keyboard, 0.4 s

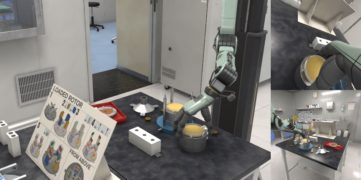R 241 682 1205, 1 100 -6, -99 0 -12, 115, tips 20 -13 147, 27 126 149, 5 125 150, -16 127 145. Base. Camera 749, 0 38 92, 100 0 0

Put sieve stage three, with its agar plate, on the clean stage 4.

> f1 x17 thumb 0 12 1 index 0 -9 1 middle 0 -10 0 ring 0 -12 0
